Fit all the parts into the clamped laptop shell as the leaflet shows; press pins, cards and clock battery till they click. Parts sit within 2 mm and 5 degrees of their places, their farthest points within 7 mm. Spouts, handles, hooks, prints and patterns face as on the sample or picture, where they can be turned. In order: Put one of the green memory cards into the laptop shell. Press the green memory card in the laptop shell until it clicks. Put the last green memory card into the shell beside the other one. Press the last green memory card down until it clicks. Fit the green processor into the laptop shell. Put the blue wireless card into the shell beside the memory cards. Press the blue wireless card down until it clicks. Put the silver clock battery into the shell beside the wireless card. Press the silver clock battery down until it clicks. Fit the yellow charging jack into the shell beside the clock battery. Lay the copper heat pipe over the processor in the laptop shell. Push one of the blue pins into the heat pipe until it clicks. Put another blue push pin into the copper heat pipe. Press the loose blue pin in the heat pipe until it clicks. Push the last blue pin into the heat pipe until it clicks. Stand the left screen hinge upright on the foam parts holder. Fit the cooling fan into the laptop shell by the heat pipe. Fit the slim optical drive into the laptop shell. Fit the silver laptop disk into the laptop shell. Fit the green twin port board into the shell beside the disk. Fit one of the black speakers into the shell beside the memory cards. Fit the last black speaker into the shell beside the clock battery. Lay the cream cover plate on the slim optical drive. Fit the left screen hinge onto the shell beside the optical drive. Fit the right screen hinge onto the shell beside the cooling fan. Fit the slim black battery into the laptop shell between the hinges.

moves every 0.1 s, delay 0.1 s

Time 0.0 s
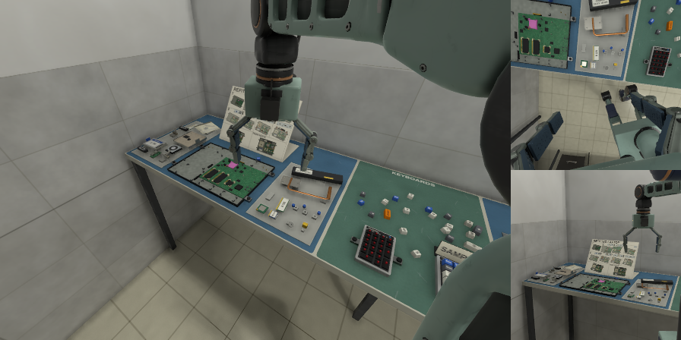C538 R509575347500600499598500482138e536508263 E511538

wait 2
B501502499
B502505498
B503507497
B504509497
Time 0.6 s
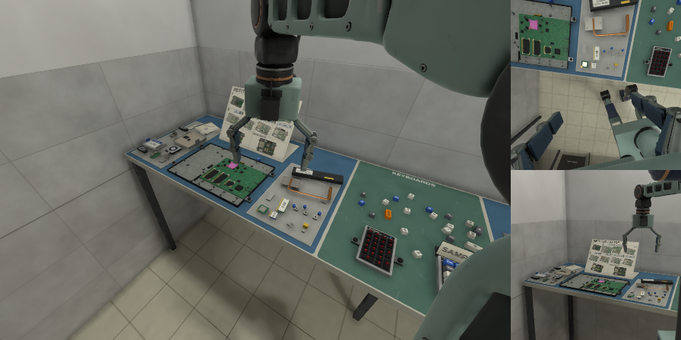C538 R509575347499600499598500482138e536508263 E511538

B504512496
B505514495
B506516494
B507517494
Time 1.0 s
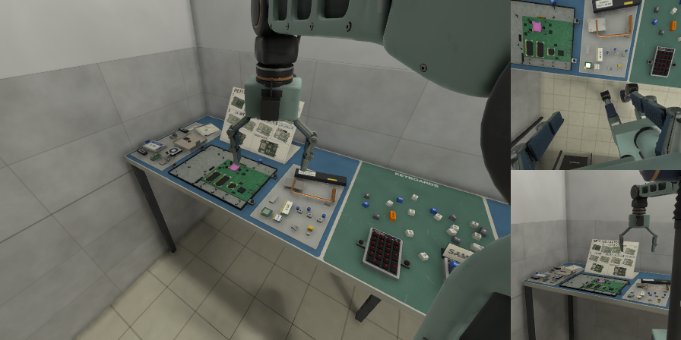C538 R509575347499600499598500482138e537508263 E511538

B508519493
B509522492
B510524491
B510526491
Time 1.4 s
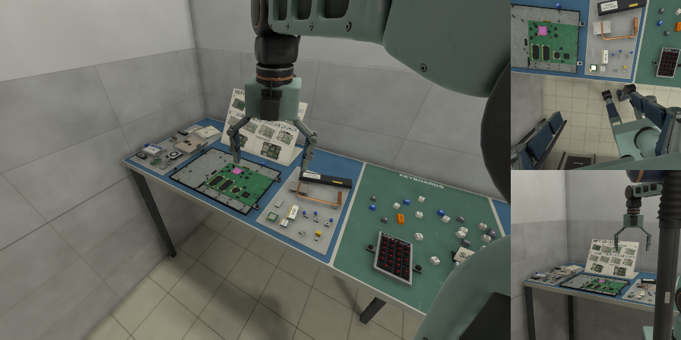C538 R509575347499600499598500482138e537508262 E511538

B511527490
B511529490
B512530489
B513531488
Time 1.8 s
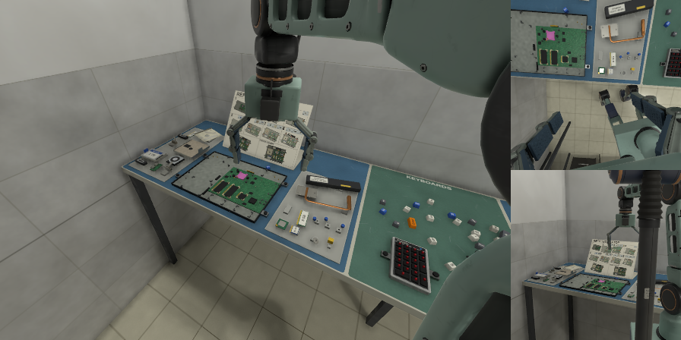C538 R509575347499600499598500482138e537508262 E511538

B514533488
B514534488
B514535487
B514537486
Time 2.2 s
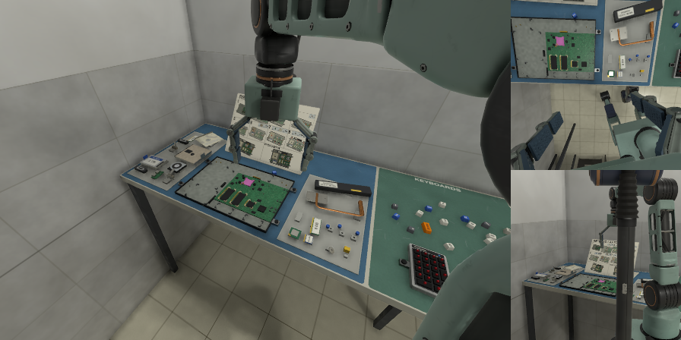C538 R509575347499600499598500482138e536508263 E511538

B515537487
B515538487
B515538486
B516539485
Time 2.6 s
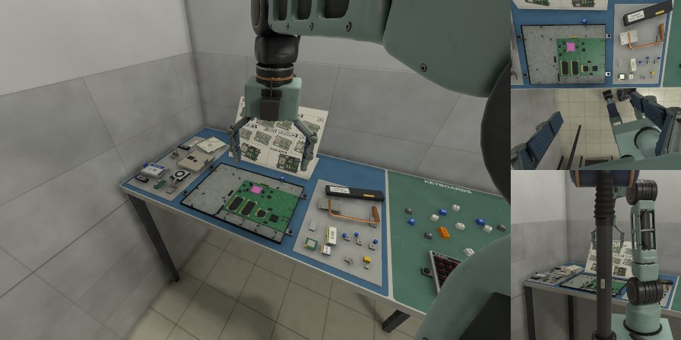C538 R509575347499600499598500482138e537508262 E511538

B516539485
B517540485
B516540486
B516540486
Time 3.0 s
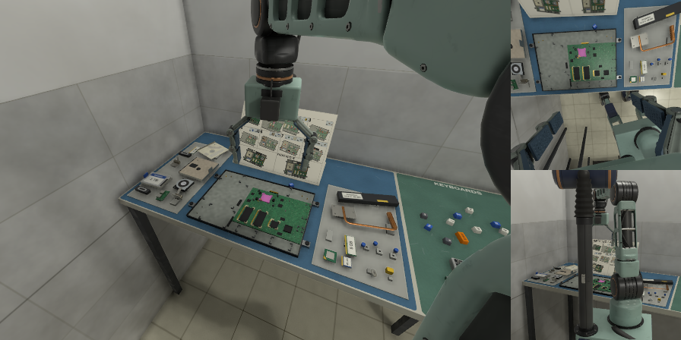C538 R509575347499600499598500482138e538508262 E511538

B516540485
B516539486
B516539486
B516538486
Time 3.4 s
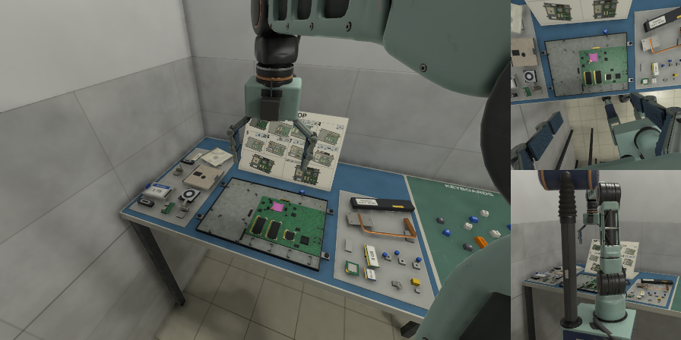C538 R509575347499600499598500482138e538508262 E511538

B515538486
B515536487
B515536487
B514535487
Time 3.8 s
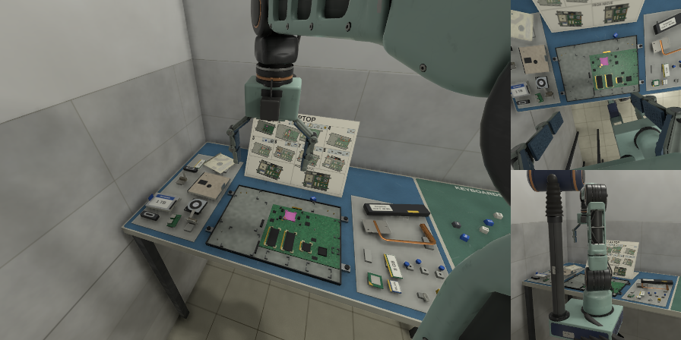C538 R509575347499600499598500482138e536508263 E511538

B513535487
B513533488
B513530489
B512529489
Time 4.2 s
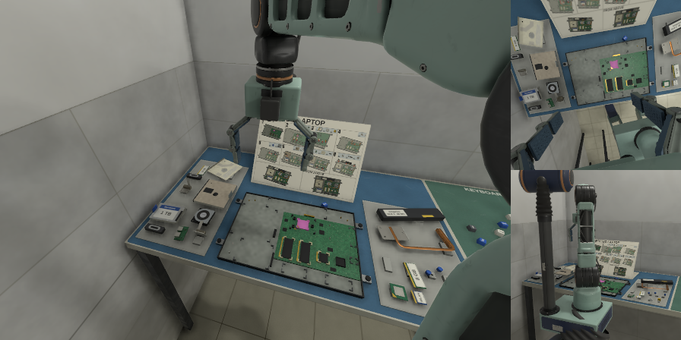C538 R509575347500600499598500482138e537508262 E511538

B511528490
B511527490
B510525491
B509523492
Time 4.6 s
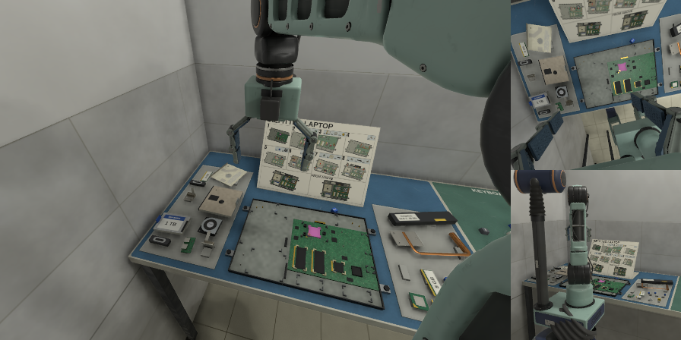C538 R509575347500600499598500482138e536508263 E511538

B508521492
B507519493
B507517494
B506515495
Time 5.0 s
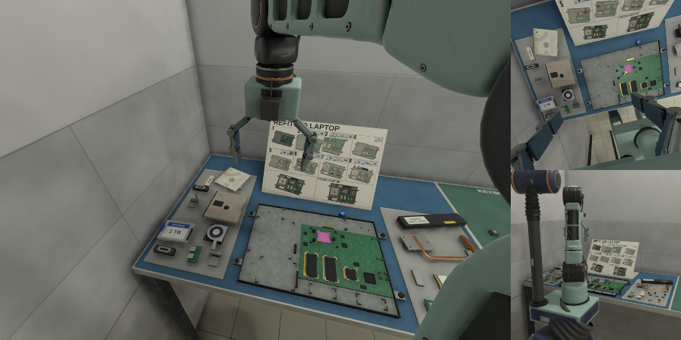C538 R509575347500600499598500482138e536508263 E511538

B505512495
B504510496
B503508497
B503506498
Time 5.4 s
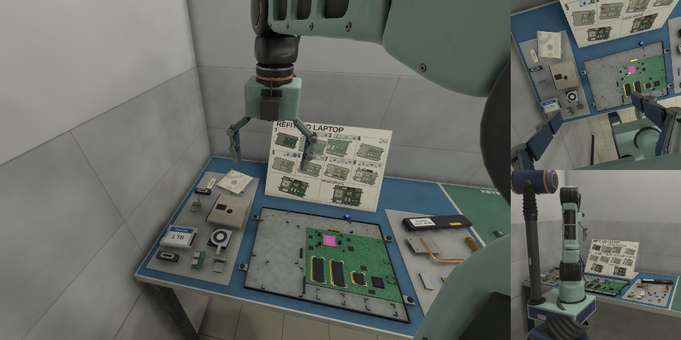C538 R509575347500600499598500482138e536508263 E511538

B502504499
hold
hold
hold
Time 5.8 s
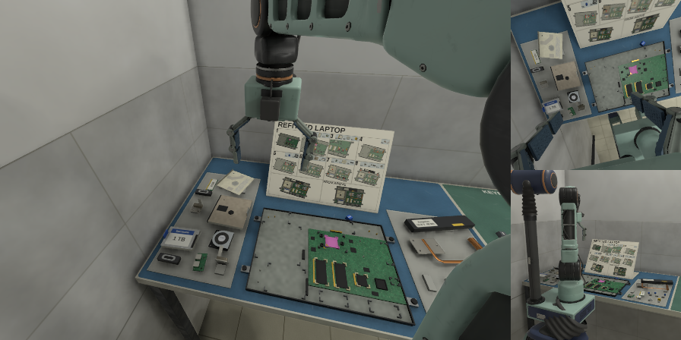C538 R509575347500600499598500482138e536508263 E511538

hold
hold
E492507
E471525
E447545
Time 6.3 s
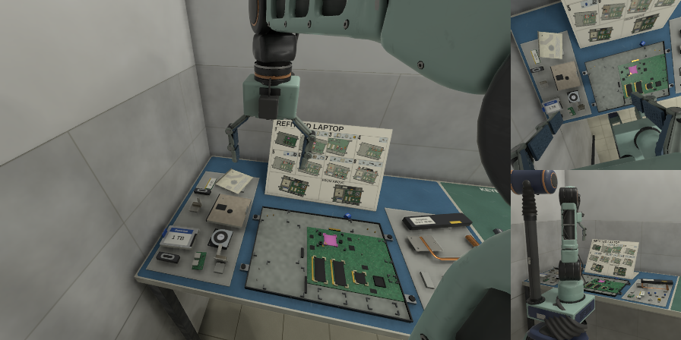C539 R507574347500600499599500484138e535508264 E510539

E435556
E445547
hold
hold
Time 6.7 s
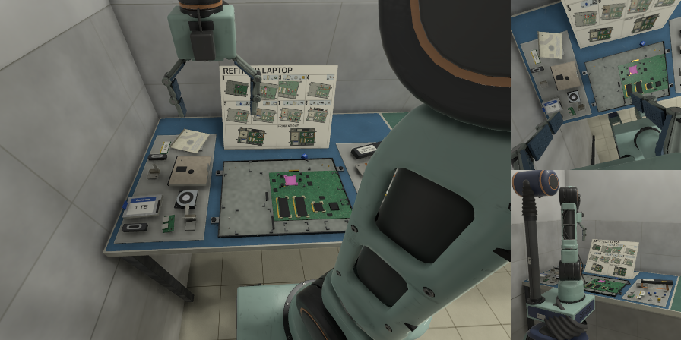C551 R478570346500600499600500508138e526504272 E496551

hold
hold
hold
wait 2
R495504503500497500500
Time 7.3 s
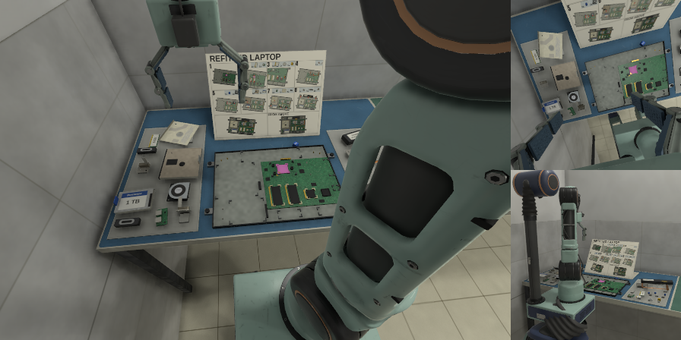C552 R474570346500600499599500511138e524503273 E494552

R489508507501493501492
R482514512502488502500
R476519516502484502488
R472522519502482503500
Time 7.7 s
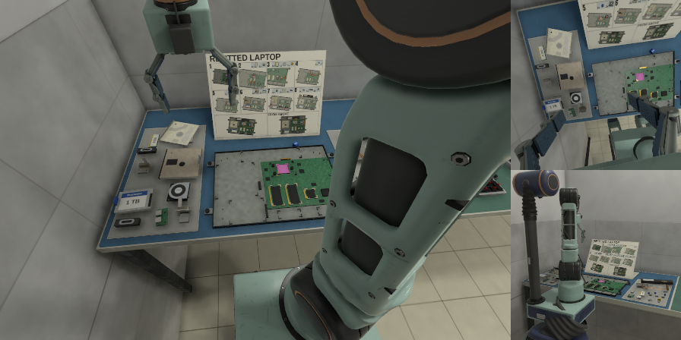C552 R469574350498600501597502524128e522504276 E494552

R471523519502482503494
R472522519503481503500
R471522519503481503494
R471522519503482503500
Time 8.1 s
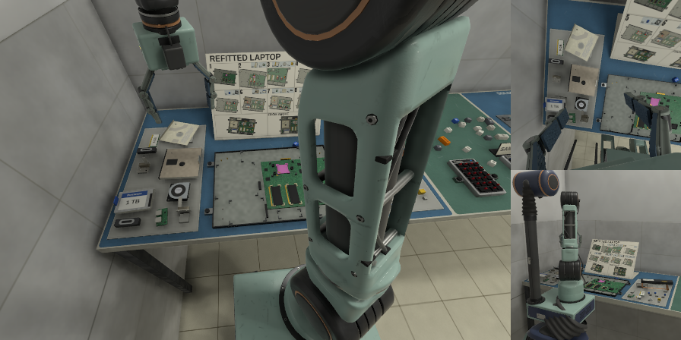C552 R456584358494600502586504551117e516507285 E494552

R471523520502482504494
R472523519502481504500
R472522519503482503494
R471522518503482503500
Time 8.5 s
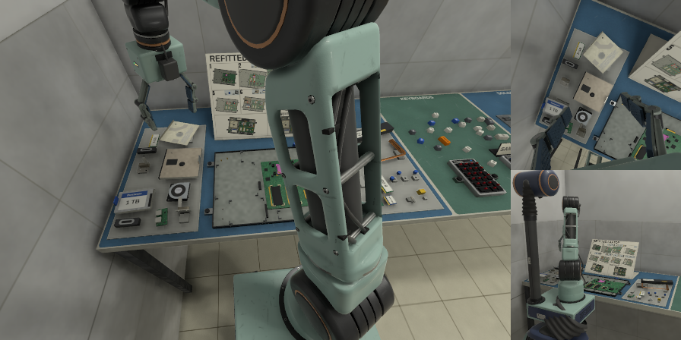C552 R442596367488599503566506575102e507514298 E494552

R471522518503481503493
R472522519503481504500
R472522519503482504494
R472523519502482503500
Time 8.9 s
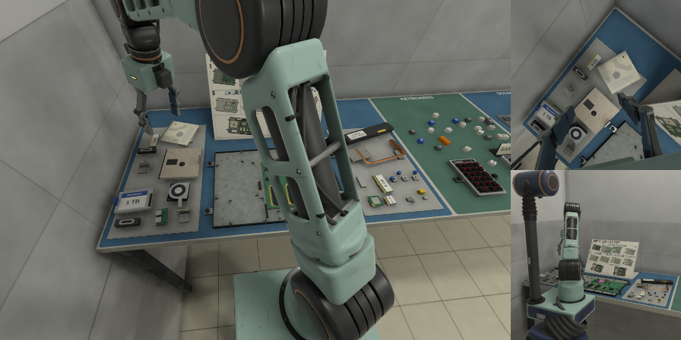C552 R431604374483599502544506589093e502520306 E494552

R471523519502482503494
R471522519503482503500
R472521519503482504494
R472523519503482504500
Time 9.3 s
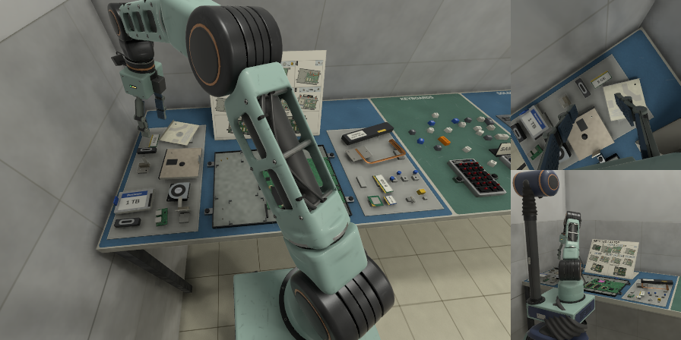C552 R416615383478598499514504599079e492536321 E494552

R473524518502483503497
R477523514502486503500
R483522511502489502500
R491516506
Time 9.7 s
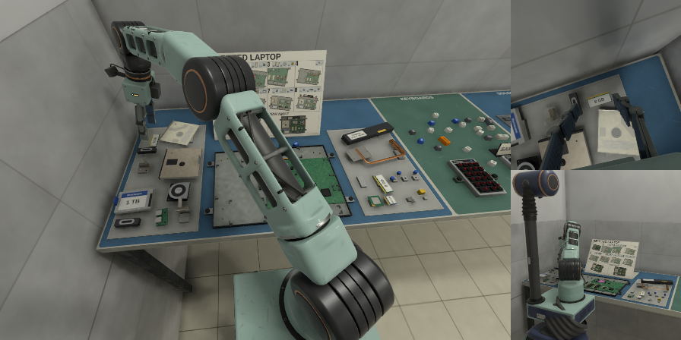C552 R408625389475597496493502600076e486550327 E494552

R496512502501498501500
R499505501
hold
R500500500
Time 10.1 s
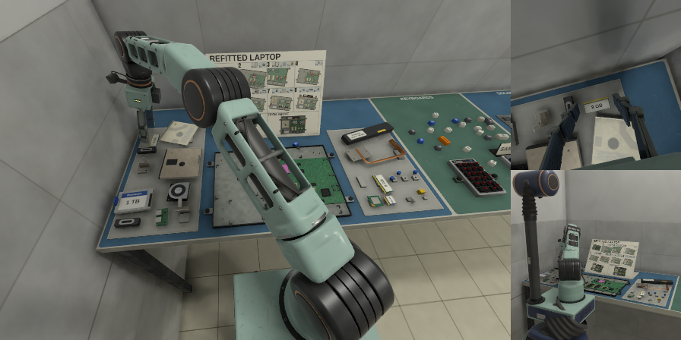C552 R406629390474597496490501599076e484555329 E494552

hold
R501501500
R501506499
R501511499
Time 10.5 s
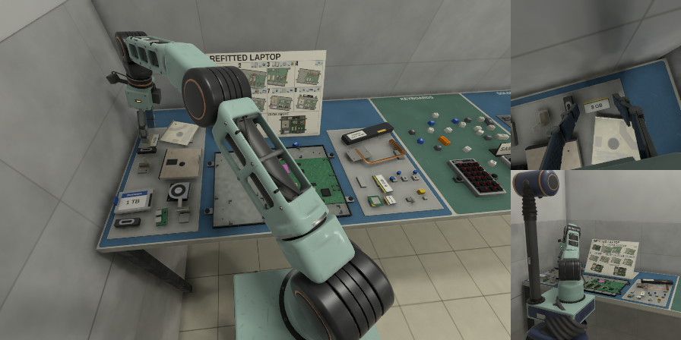C552 R406630390474597497490501599076e485555329 E494552

R500514500
R500514500
R500510500
R500505500
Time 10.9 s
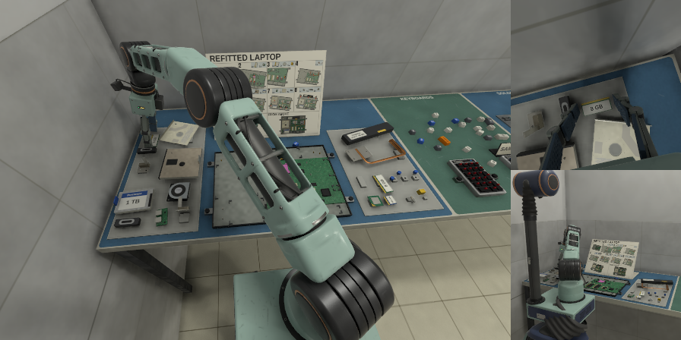C552 R406635390474597497490501599076e485555329 E494552

R500503500
R500503500
R500502500
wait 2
R500502500500501500490
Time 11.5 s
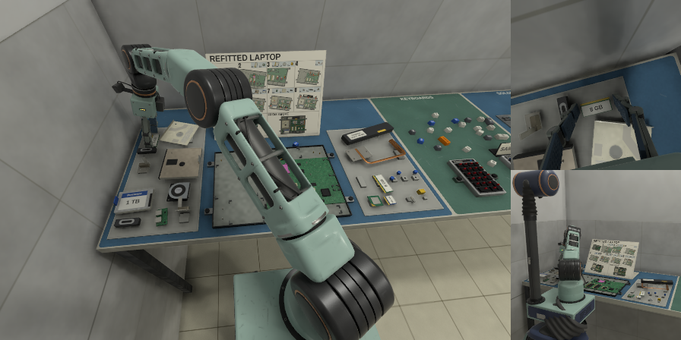C552 R406636390474597497490501599076e485556330 E494552

R500502500500501500490
R500502500500500500490
R500503500500500500493
hold
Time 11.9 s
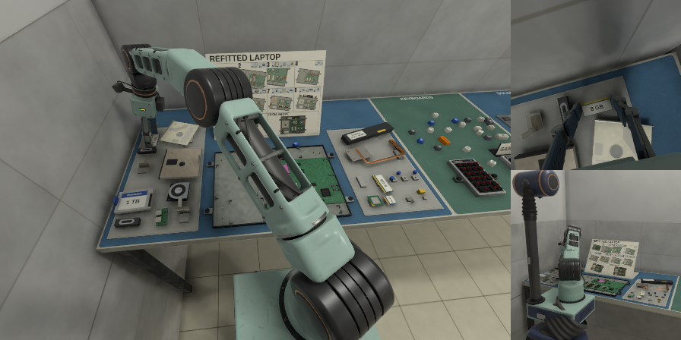C552 R406636390474596497490501600066e485555330 E494552

hold
R499503500500500500494
hold
hold
Re492499495
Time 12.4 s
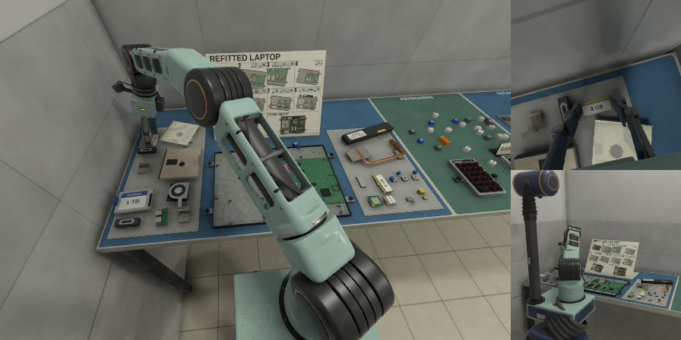C552 R406636390474596497491501600065e485555330 E494552

Re486498490
R500503500e487499491
Re487500491
Re487501491
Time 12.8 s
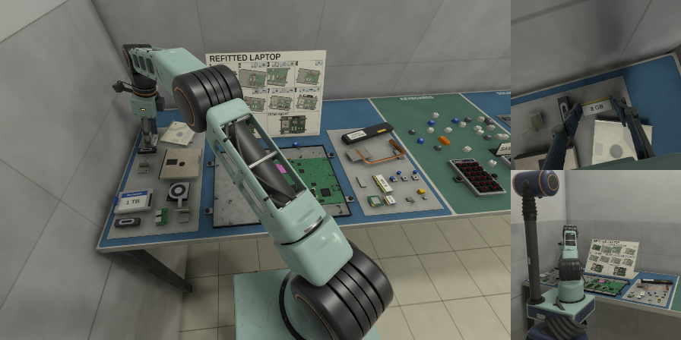C552 R406636390474596497491501600065e481554326 E494552

Re488502492
Re488503492
Re487505492
Re487505492
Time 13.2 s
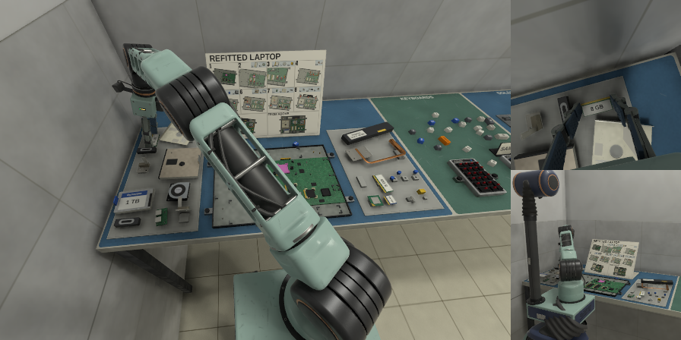C552 R406635390474596497491501600065e476554322 E494552

R500501500e484505490
R500494500500500499500
R503485498
R514475492
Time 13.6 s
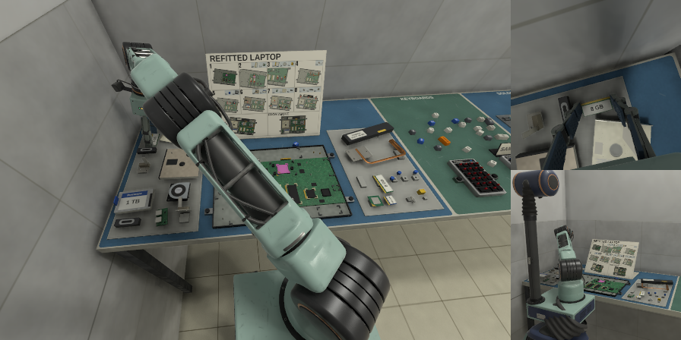C552 R406634390474597497490501600065e473556319 E494552

R526473485
R537481479
R543492476
R546498474e520462475
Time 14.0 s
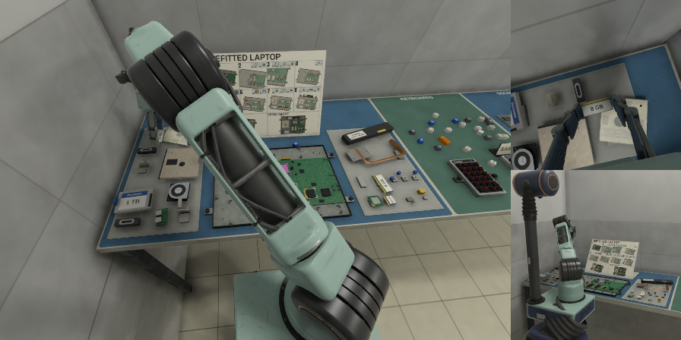C552 R421625382473596498491500600065e481534308 E494552

R547499474e521467476
R547500474e523470479
R546500475e524474481
R545499474e525477481
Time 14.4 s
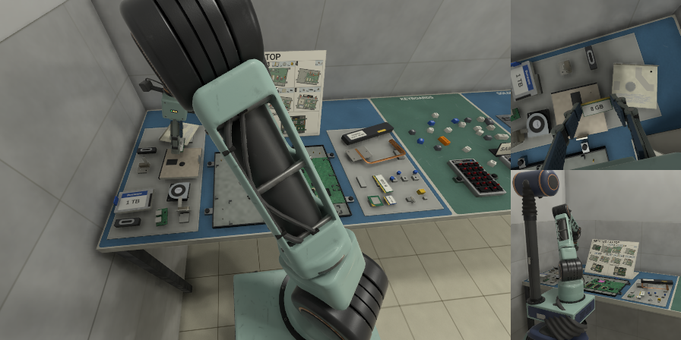C552 R442624371473596498491500600065e491520298 E494552

R547499474e527478481
R546499475e527480482
R546499475e528483482
R546499475e529485481
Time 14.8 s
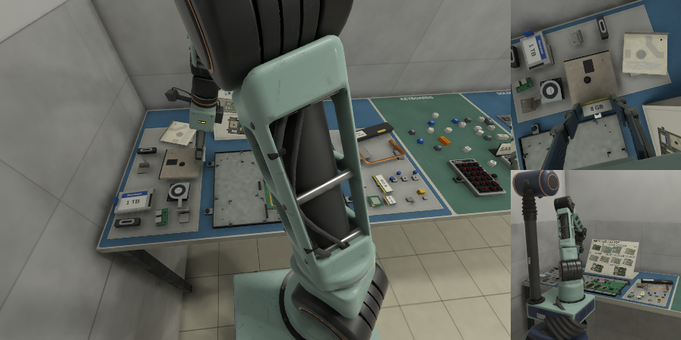C552 R459624361474596498491500600065e501513291 E494552

R546499476499499500500e528487482
R546499475
R546499475
R546499475
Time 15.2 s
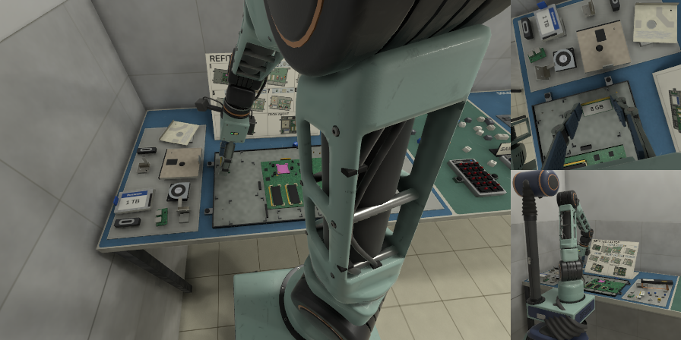C552 R482623349473596497490500600065e518505280 E494552

R547499475
R546499475
R545500476
R543503477
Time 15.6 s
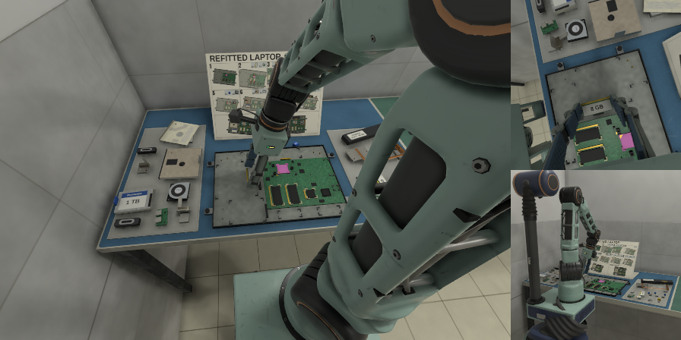C552 R500623339473596497490500600065e529503272 E494552

R540508479
R529514485
R517518492
R508516497
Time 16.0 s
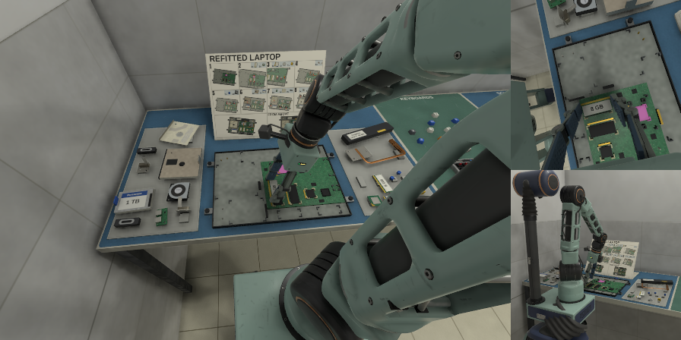C552 R515628331473596497490501600065e535502267 E494552

R503511500
R501505501
hold
R500500500
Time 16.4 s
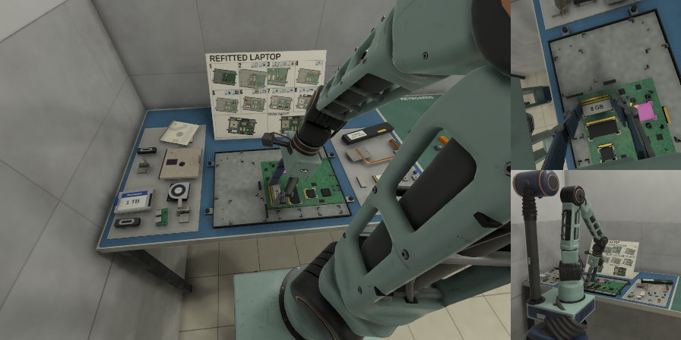C552 R516631331474596497490501600065e534502269 E494552

hold
R500501500
R500503500500501500500
R500504500500501499510
R500502499500501499505
